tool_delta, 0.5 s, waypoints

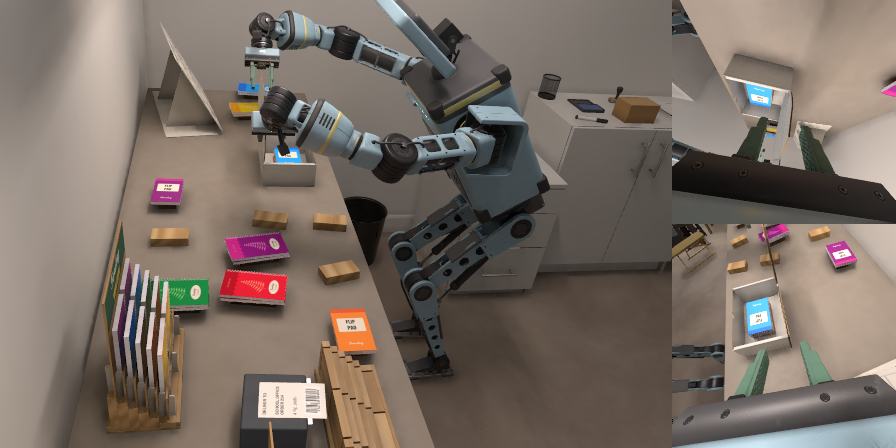R -169 682 1872, 10 71 -70, -99 0 -14, 44. L -105 685 1489, -12 71 69, -99 0 -16, 45. Base. Camera 882, 6 53 84, 99 -10 0

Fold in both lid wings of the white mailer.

R499508556502500500500 L499507552501501498500 B500500500
